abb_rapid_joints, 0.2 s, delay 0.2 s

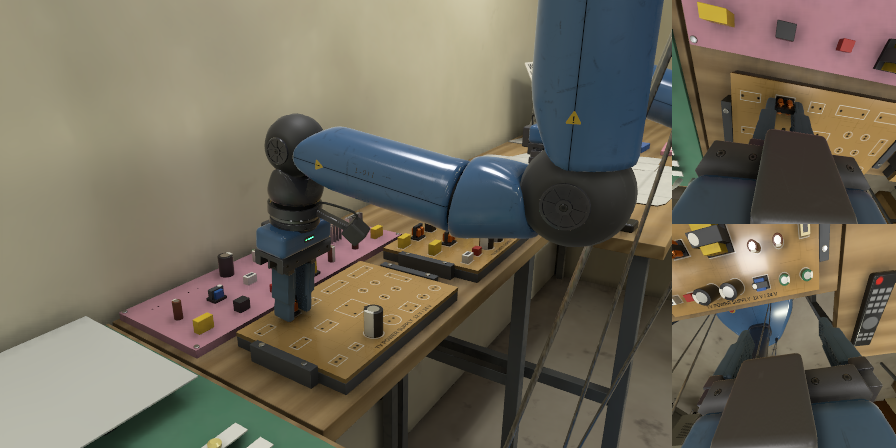R joints 13 -32 137 0 -105 -13, 228 -251 93, 0 0 -100, 0 -100 0, 94. L joints 4 -8 108 0 -94 -4, 402 237 28, 10 0 -99, 0 -100 0, 25. Torso joints 745. Camera -66 723 382, 59 -74 -34, -79 -61 -4
T_ROB_R: MoveAbsJ [12.9,-32.3,137.2,0.0,-105.0,-13.0], vmax, fine, tool0;
T_ROB_R: g_MoveTo 94.0;
T_ROB_L: MoveAbsJ [4.2,-8.4,108.0,0.3,-93.9,-4.1], vmax, fine, tool0;
T_ROB_L: g_MoveTo 24.7;
Set_torso [744.6];

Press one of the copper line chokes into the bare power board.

T_ROB_R: MoveAbsJ [12.9,-32.1,137.3,0.0,-105.3,-12.9], vmax, fine, tool0;
T_ROB_L: MoveAbsJ [3.9,-8.3,107.6,0.3,-94.3,-3.8], vmax, fine, tool0;
T_ROB_L: g_MoveTo 15.0;
Set_torso [743.5];
